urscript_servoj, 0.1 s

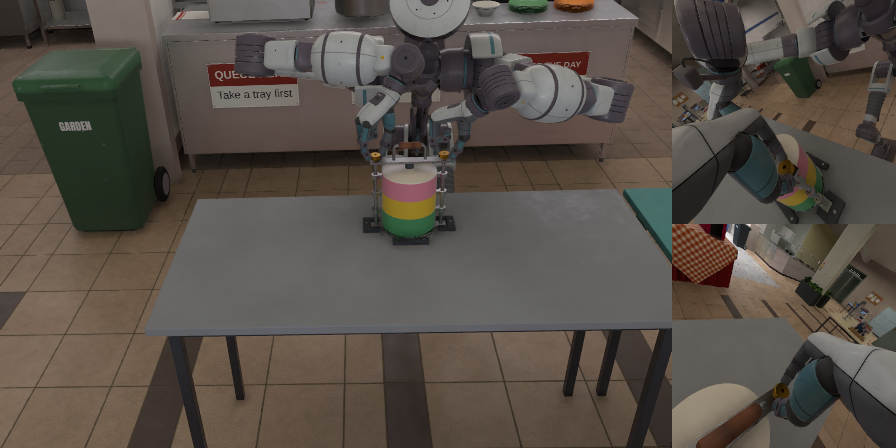R joints 154 42 -97 121 83 -115 127, 651 -176 234, 2 -3 -100, 55 -83 3, 12, tips 22 36 153, 23 80 154, 9 56 79. L joints 130 37 -75 96 132 -83 -55, 652 10 233, -6 -9 -99, 48 87 -11, 12, tips 22 -36 152, 23 -80 155, 9 -56 78. Torso joints 281. Camera 2251 -185 1001, -85 -6 -53, -4 100 -4
servoj([2.6846, 0.7417, -1.6964, 2.1123, 1.4498, -2.0129, 2.2144]) # right
rq_move(229) # right
set_thumb([0.022, 0.036, 0.153]) # right
set_index([0.023, 0.080, 0.154]) # right
set_middle([0.009, 0.056, 0.079]) # right
servoj([2.2767, 0.6401, -1.3110, 1.6706, 2.3048, -1.4464, -0.9635]) # left
rq_move(229) # left
set_thumb([0.022, -0.036, 0.152]) # left
set_index([0.023, -0.080, 0.155]) # left
set_middle([0.009, -0.056, 0.078]) # left
set_torso([0.281])

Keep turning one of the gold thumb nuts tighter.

servoj([2.6829, 0.7474, -1.6921, 2.1159, 1.4386, -1.9968, 2.1687]) # right
rq_move(234) # right
set_thumb([0.022, 0.035, 0.153]) # right
set_index([0.023, 0.081, 0.154]) # right
set_middle([0.009, 0.055, 0.079]) # right
servoj([2.2778, 0.6512, -1.3122, 1.6812, 2.2947, -1.4257, -0.9368]) # left
rq_move(234) # left
set_thumb([0.023, -0.036, 0.152]) # left
set_index([0.023, -0.081, 0.155]) # left
